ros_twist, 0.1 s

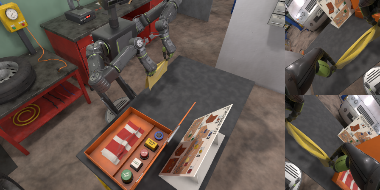R 383 -102 226, -18 -4 -98, 97 17 -18, 0, tips 16 38 123, 17 54 124, 6 45 62, -10 43 56, -22 42 51. L 381 105 226, -18 4 -98, -97 17 18, 0, tips 16 -39 123, 16 -55 124, 6 -45 63, -10 -43 56, -22 -42 51. Base. Camera 884 -767 932, -44 52 -73, 79 60 -5

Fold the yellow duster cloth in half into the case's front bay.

right_twist: {linear: {x: 0.000, y: 0.000, z: 0.000}, angular: {x: 0.00, y: 0.00, z: 0.00}}
right_gripper: {position: 0.000}
right_thumb: {thumb_x: 0.000, thumb_y: 0.000, thumb_z: 0.000}
right_index: {index_x: 0.000, index_y: 0.000, index_z: 0.000}
right_middle: {middle_x: 0.000, middle_y: 0.000, middle_z: 0.000}
right_ring: {ring_x: 0.000, ring_y: 0.000, ring_z: 0.000}
right_little: {little_x: 0.000, little_y: 0.000, little_z: 0.000}
left_twist: {linear: {x: 0.000, y: 0.000, z: 0.000}, angular: {x: 0.00, y: 0.00, z: 0.00}}
left_gripper: {position: 0.000}
left_thumb: {thumb_x: 0.000, thumb_y: 0.000, thumb_z: 0.000}
left_index: {index_x: 0.000, index_y: 0.000, index_z: 0.000}
left_middle: {middle_x: 0.000, middle_y: 0.000, middle_z: 0.000}
left_ring: {ring_x: 0.000, ring_y: 0.000, ring_z: 0.000}
left_little: {little_x: 0.000, little_y: 0.000, little_z: 0.000}
cmd_vel: {linear: {x: 0.001, y: -0.106}, angular: {z: 0.01}}
